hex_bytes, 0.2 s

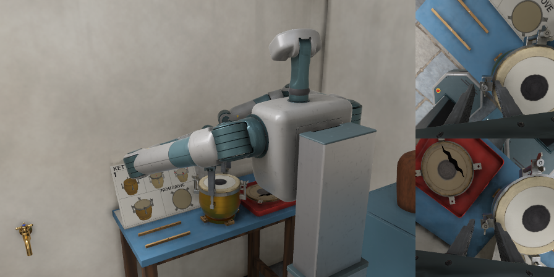R 71 747 1707, 0 100 0, -52 0 -85, 46. L -3 748 1474, 0 100 1, 11 -1 99, 46. Base. Camera 950, -1 33 95, 100 3 0

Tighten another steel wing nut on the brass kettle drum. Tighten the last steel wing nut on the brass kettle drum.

7FD8058007FE8038DDF318057FA7FF8017F98DAF31800800800
